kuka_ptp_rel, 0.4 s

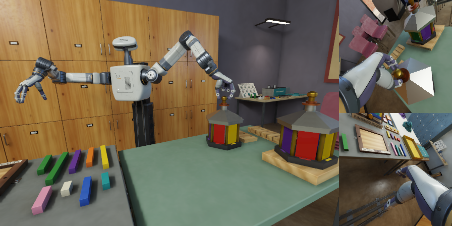R joints 94 57 -80 104 68 -77 47, 601 -270 283, 0 0 -100, 100 0 0, 96, tips 15 -12 123, 21 106 124, 4 106 125, -13 107 122, -28 104 102. L joints 12 135 -51 101 91 -56 100, 260 729 262, 0 0 -100, 25 -97 0, 36, tips 15 -21 125, 24 -72 125, 6 -72 125, -10 -40 66, -22 -39 60. Torso joints 649. Base. Camera 1164 759 368, -91 -35 -21, -35 94 -4

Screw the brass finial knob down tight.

R: PTP_REL {A1 -0.05, A2 0.05, A3 -0.02, A4 0.11, A5 -0.07, A6 0.04, A7 0.08}
L: PTP_REL {A1 -17.03, A2 -5.21, A3 12.27, A4 -18.18, A5 18.08, A6 -23.88, A7 25.06}
L: GRIP(36.5)
